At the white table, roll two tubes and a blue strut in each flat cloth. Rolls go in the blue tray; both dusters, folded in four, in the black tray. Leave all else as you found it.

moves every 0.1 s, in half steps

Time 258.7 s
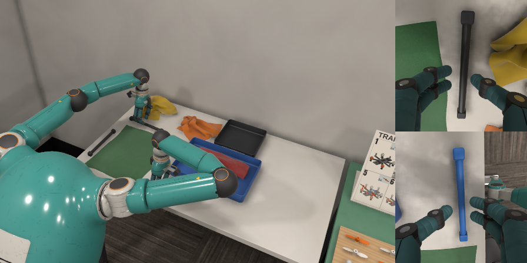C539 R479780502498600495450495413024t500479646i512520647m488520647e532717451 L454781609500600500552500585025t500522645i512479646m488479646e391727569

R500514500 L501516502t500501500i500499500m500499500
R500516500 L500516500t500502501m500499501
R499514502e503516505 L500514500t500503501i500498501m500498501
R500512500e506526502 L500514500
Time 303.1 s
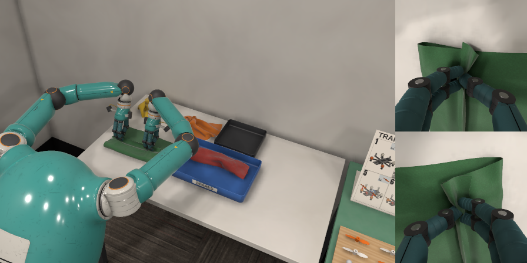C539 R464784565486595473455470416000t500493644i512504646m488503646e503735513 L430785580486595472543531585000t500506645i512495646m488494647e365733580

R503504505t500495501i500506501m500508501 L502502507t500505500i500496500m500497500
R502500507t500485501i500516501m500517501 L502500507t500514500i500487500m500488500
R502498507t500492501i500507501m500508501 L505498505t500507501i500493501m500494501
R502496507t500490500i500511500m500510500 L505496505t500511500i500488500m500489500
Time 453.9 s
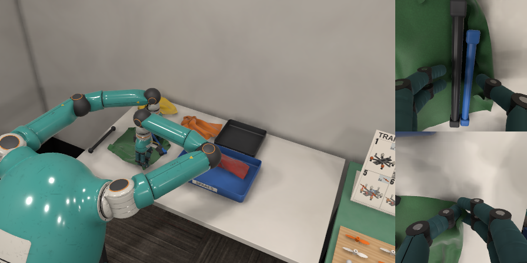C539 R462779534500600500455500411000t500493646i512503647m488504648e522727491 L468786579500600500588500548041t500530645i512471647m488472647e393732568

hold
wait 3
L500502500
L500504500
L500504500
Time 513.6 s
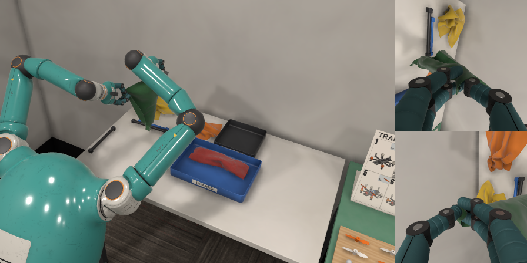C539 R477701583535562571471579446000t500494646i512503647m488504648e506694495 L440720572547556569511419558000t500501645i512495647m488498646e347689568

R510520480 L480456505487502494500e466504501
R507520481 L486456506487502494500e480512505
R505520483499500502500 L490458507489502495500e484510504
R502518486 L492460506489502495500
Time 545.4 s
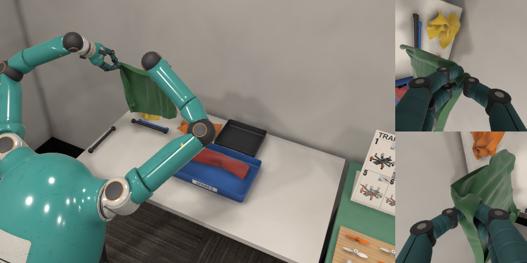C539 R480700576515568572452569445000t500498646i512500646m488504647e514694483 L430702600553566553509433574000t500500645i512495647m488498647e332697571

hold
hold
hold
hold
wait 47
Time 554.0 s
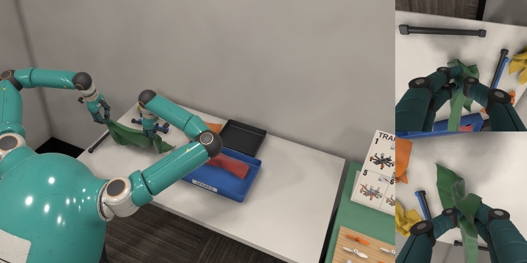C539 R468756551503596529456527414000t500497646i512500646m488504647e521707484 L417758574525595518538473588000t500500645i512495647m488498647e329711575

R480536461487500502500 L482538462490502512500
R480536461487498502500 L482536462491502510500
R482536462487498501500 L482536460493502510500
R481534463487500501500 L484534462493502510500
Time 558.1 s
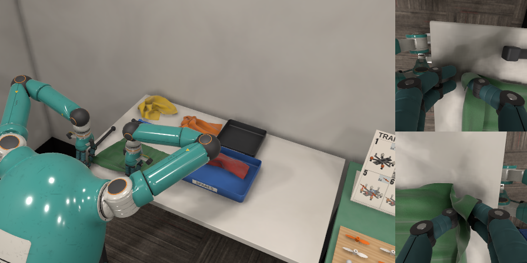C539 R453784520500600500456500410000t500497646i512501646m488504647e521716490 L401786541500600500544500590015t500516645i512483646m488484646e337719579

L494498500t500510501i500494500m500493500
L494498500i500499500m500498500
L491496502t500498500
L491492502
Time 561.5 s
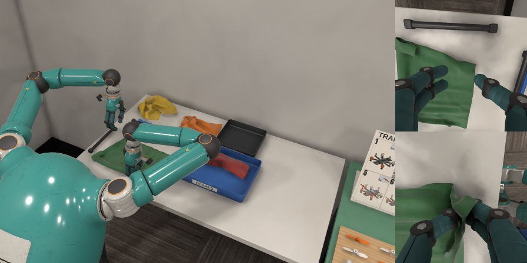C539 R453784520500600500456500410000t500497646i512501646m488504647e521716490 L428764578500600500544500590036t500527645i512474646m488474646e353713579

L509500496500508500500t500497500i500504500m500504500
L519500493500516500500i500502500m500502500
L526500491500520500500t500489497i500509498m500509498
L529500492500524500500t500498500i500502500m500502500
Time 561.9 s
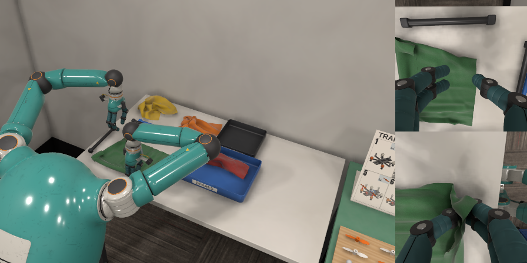C539 R453784520500600500456500410000t500497646i512501646m488504647e521716490 L431764576500600500552500585028t500523645i512477646m488477646e356713578

L532502490500526500500t500491497i500508498m500508498
L534504489501528498500t500503502i500498501m500498501
L535504487501530498500i500498501m500498501
L537506488500532500500
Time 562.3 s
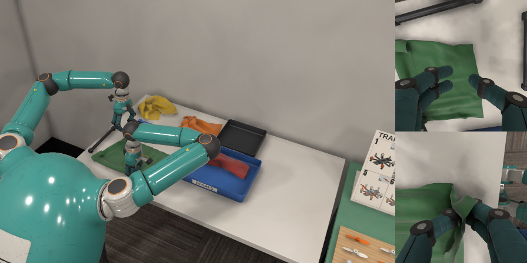C539 R453784520500600500456500410000t500497646i512501646m488504647e521716490 L438765574500600500569500572023t500520645i512480646m488480646e363715578

L539506486500534500500e540500491
L542506485500536500500
L540508482500538500500
L542508483501538498500
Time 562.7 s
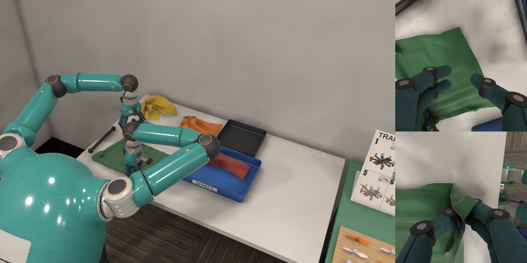C539 R453784520500600500456500410000t500497646i512501646m488504647e521716490 L447766571500600500586501551026t500522646i512479647m488479646e372715575

L542510483501538498500
L543510481500538500500
L543510479500538500500
L543512479501538498500
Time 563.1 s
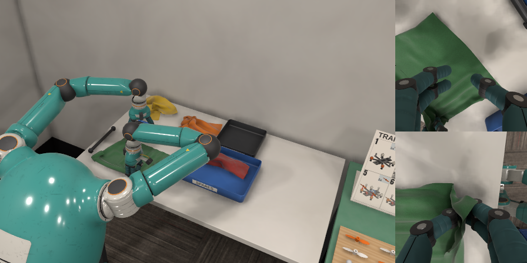C539 R453784520500600500456500410000t500497646i512501646m488504647e521716490 L456768566500600499597501525026t500522646i512479647m488479646e382717572

L543514479501538498500
L543516479502538501500
L543516479502536501500
L541518479500536500500
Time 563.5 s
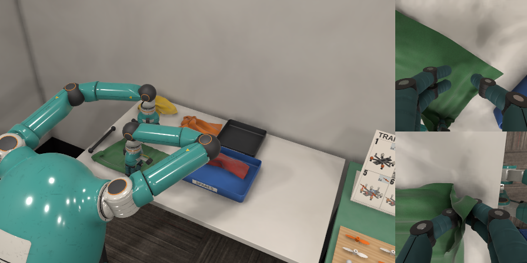C539 R453784520500600500456500410000t500497646i512501646m488504647e521716490 L465771562500600500600500497027t500522646i512479647m488479646e391720568

L537520481501534498500
L534520485501534498500
L529520485500532500500
L527522487500528500500
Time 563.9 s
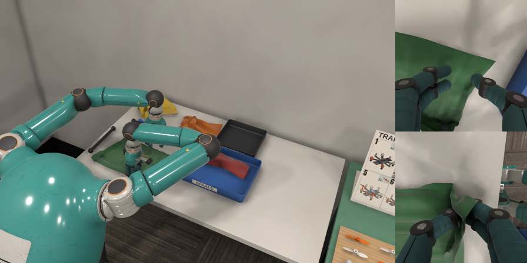C539 R453784520500600500456500410000t500497646i512501646m488504647e521716490 L472775558500600500597500474027t500522646i512479647m488479646e398722563

L522526490501522498500
L517528492501518498500
L512528493500514500500
L510526494500510500500
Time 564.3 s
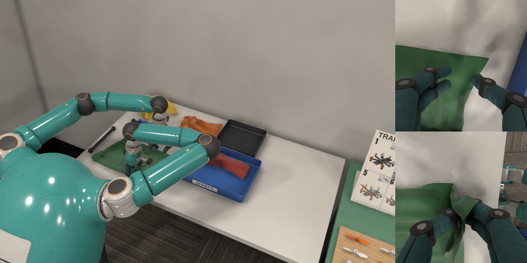C539 R453784520500600500456500410000t500497646i512501646m488504647e521716490 L476781556500600500591500458027t500522646i512479647m488479646e402726561

L505516497
L502506499
L501500498500500500500
L500500500
hold
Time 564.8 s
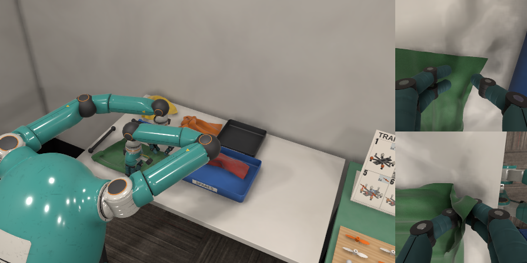C539 R453784520500600500456500410000t500497646i512501646m488504647e521716490 L477784556500600500590500456027t500522646i512479647m488479646e402727560

L501502502
L505506504
L507510504
L509510505
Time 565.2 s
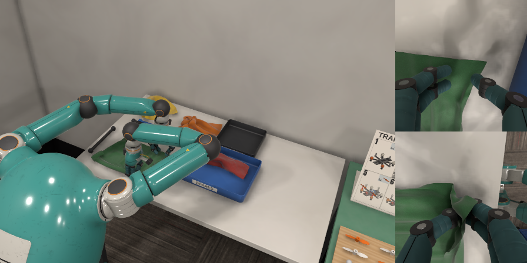C539 R453784520500600500456500410000t500497646i512501646m488504647e521716490 L478785556500600500590500456027t500522646i512479647m488479646e403728560

L507508504
L507506504
hold
L502502501500502500500
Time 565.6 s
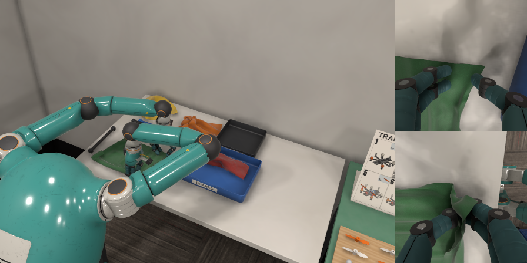C539 R453784520500600500456500410000t500497646i512501646m488504647e521716490 L479786557500600500590500456027t500522646i512479647m488479646e404729558

hold
hold
hold
L500504500
L500508500
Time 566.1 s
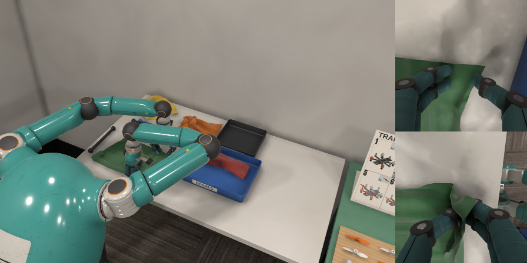C539 R453784520500600500456500410000t500497646i512501646m488504647e521716490 L479787557500600500590500456027t500522646i512479647m488479646e404729558

L500510500
L500510500
L500510500
hold
L500506500t500501500
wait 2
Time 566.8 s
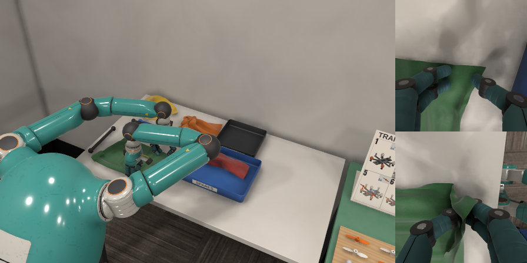C539 R453784520500600500456500410000t500497646i512501646m488504647e521716490 L479787557500600500590500456027t500522645i512479646m488478646e404729558

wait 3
Li500500501
hold
hold
L498506499t500496500i500505500m500504500
L496506501
L495506503t500495500i500505500m500505500
L495504503t500496500i500504500m500504500
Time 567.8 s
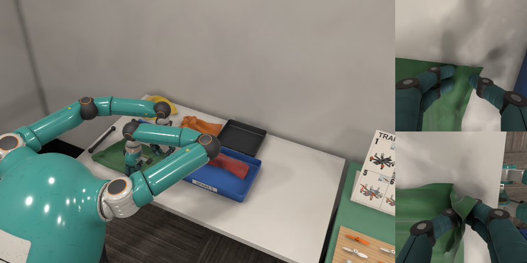C539 R453784520500600500456500410000t500497646i512501646m488504647e521716490 L479787557500600500590500456018t500518645i512484646m488483646e404729559

L495506503t500496500i500504500m500504500
L495506503t500496500i500504500m500504500
L493506504t500496500i500504500m500504500
L493506504t500496501i500504501m500504501
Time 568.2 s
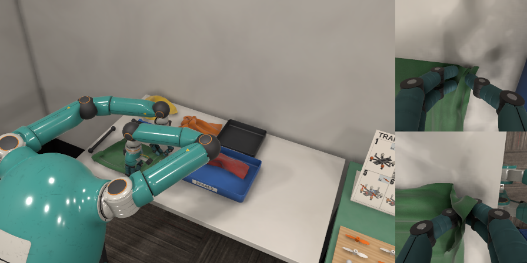C539 R453784520500600500456500410000t500497646i512501646m488504647e521716490 L478788558500600500590500456008t500513645i512489646m488488646e403729560

L493504504t500496501i500504501m500504501
L493506502t500496500i500504500m500504500
L495506503t500495500i500505500m500505500
Lt500495500i500505500m500505500
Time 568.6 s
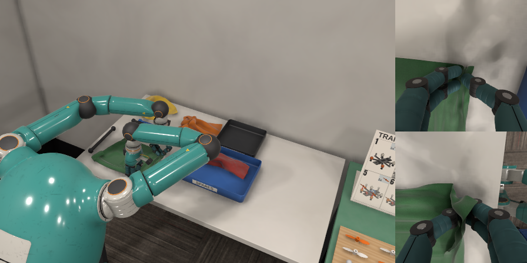C539 R453784520500600500456500410000t500497646i512501646m488504647e521716490 L477787558500600500590500456000t500508645i512493647m488493647e402729561

Lt500496500m500505500
Lt500495500i500505500m500505500
Lt500499500i500506500m500506500
Lt500489495i500509496m500508496
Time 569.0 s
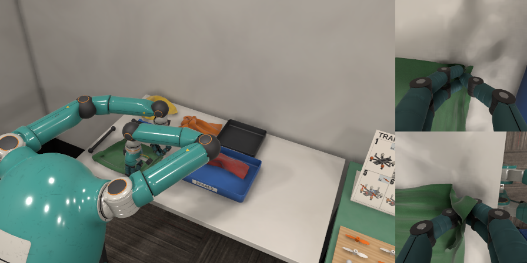C539 R453784520500600500456500410000t500497646i512501646m488504647e521716490 L477787558500600500590500456000t500507647i512495648m488496648e402729561

Lt500479488i500517491m500516491
Lt500471482i500523487m500521487
Li500522488
Lt500475485
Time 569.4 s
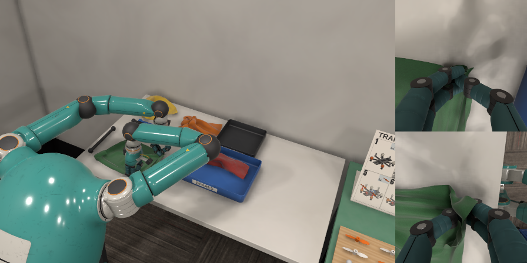C539 R453784520500600500456500410000t500497646i512501646m488504647e521716490 L477787558500600500590500455000t500499643i512497647m488500645e402729561

Lt500479487m500517491
hold
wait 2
Lm500517490
hold
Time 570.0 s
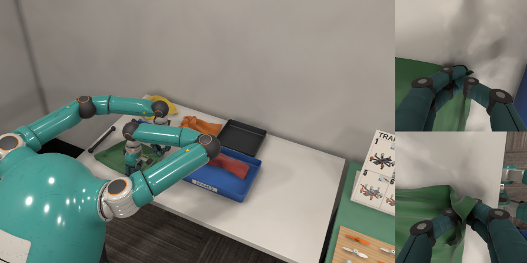C539 R453784520500600500456500410000t500497646i512501646m488504647e521716490 L477787558500600500590500455000t500499643i512498646m488500645e402729561

hold
L499506502
R501500502502500499500 L499502502
R503500505 L499498502499498502500
R504500507505500497500 L499494502
R506498508505500497500 L499490502500498500500
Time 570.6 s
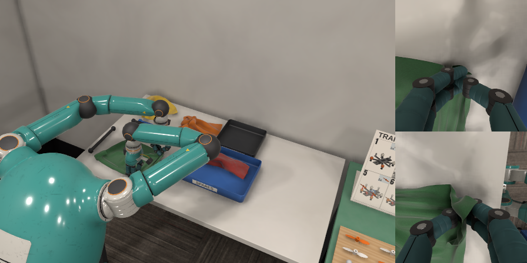C539 R454784521501600502456503410000t500497646i512501646m488504647e521716490 L477786558499600500590500456000t500498643i512501645m488501645e402729561

R506498508505500497500 L499486502
R506498508507500496500 L501486504
R505500505507500496500 L502488509
R505500505505500497500 L504492509
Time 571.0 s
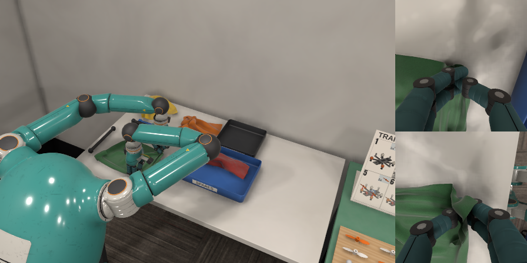C539 R455783522504600507457508410000t500497646i512501646m488504647e521715489 L477784559500600500590500457000t500497642i512501645m488501645e402727561

R505498505504500499500 L504492509
R503498505502500499500 L502496507
hold
hold
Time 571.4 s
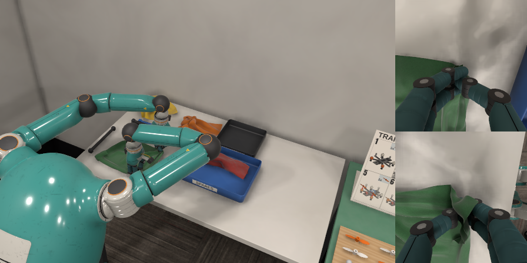C539 R455783523505600509457510410000t500498646i512501646m488504647e521715489 L477783561500600500590500457000t500497642i512502645m488502644e403727560

L500500500
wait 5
L501500498t500484488i500515491m500513492
Lt500496495i500503496m500502497
L501498496t500516502i500487501m500486502
L501498496t500526503i500480501m500480502
L501498496
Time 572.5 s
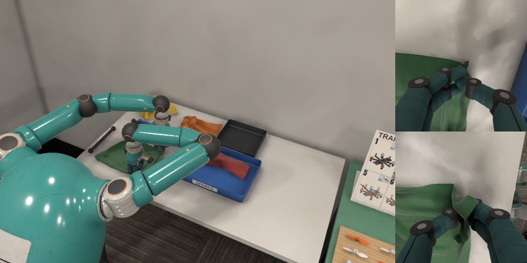C539 R455783523505600509457510410000t500498646i512501646m488504648e521715489 L477782560500600500590500457000t500500640i512498644m488499643e403727560

L501498496t500522505i500482503m500482503
L502498494i500489501m500488501
L502498494500502500500i500493501m500492501
L501498496
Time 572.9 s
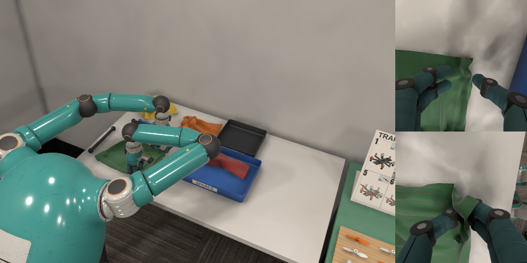C539 R455783523505600509457510410000t500498646i512501646m488504648e521715489 L478782559500600500590500456030t500525646i512477646m488478646e403726559

L501498496t500501500
L501498496
hold
hold
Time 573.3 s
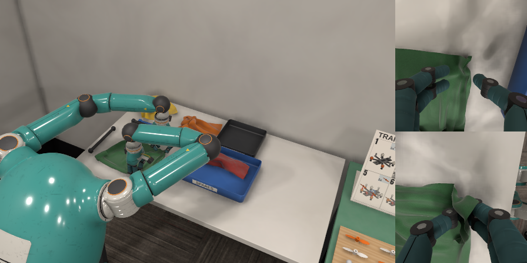C539 R455783523505600509457510410000t500498646i512501646m488504648e521715489 L478782558500600500590500456032t500526646i512476647m488476647e403726559

hold
L495502503
L490504507
L488506511501500498500
L489510509
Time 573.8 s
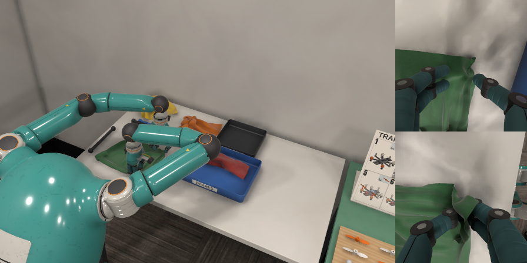C539 R455783523505600509457510410000t500498646i512501646m488504648e521715489 L477782559500600500590500456032t500526646i512476647m488476647e401727561

L490512507
L494514507
L497514503
L499514502
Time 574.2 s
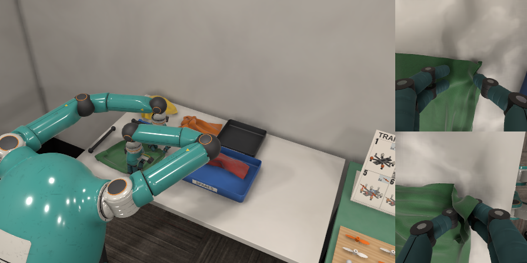C539 R455783523505600509457510410000t500498646i512501646m488504648e521715489 L475785561500600500590500456032t500526646i512476647m488476647e400728563

hold
hold
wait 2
L500502500
L500506500
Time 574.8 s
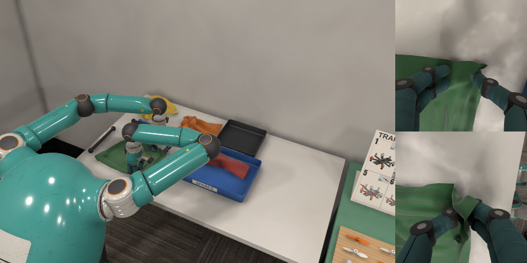C539 R455783523505600509457510410000t500498646i512501646m488504648e521715489 L475786561501600500590500456032t500526646i512476647m488476647e400729563

L500510500
L500512500
L500510500
hold
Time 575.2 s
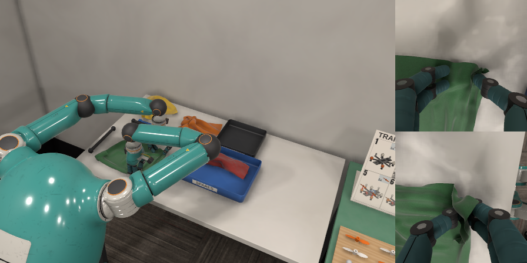C539 R455783523505599509457510410000t500498646i512501646m488504648e521715489 L475787561501600500590500456032t500526645i512476646m488476646e400729563

hold
Li500499500
L500506500
hold
Li500499501m500499501
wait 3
L498504501t500495500i500505500m500505500
L496506501
L495506503t500495500i500505500m500505500
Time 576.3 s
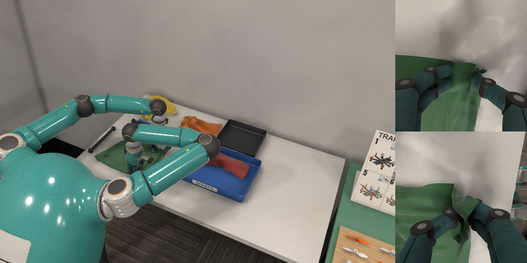C539 R455783523505600509457510410000t500498646i512501646m488504648e521715489 L474787561500600500590500456025t500522645i512480646m488480646e399729563

L495504503t500495500i500505500m500505500
L495504503500498500500t500495500i500505500m500504500
L495506503t500495500m500504500
L495506503t500495500i500504500m500504500
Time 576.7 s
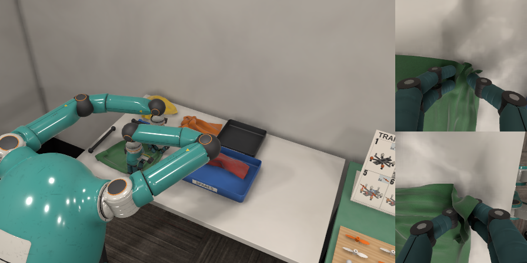C539 R455783523505600509457510410000t500498646i512501646m488504648e521715489 L474787562501600500590500456014t500516645i512485646m488485646e398729564

L493506502t500496500i500504500m500504500
L493506504t500496500i500504500m500504500
L495504505t500496500i500504500m500504500
L495504505t500496501i500504501m500504501
